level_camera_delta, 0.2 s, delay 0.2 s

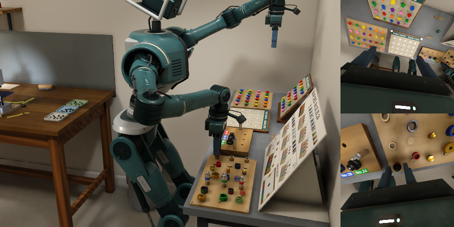R 165 618 1254, 0 100 0, -27 0 -96, 33. L 455 312 1693, 0 100 0, -26 0 -97, 110. Base. Camera 655, 0 36 93, 100 1 0

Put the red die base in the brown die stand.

R500508500500500500500 B500500500
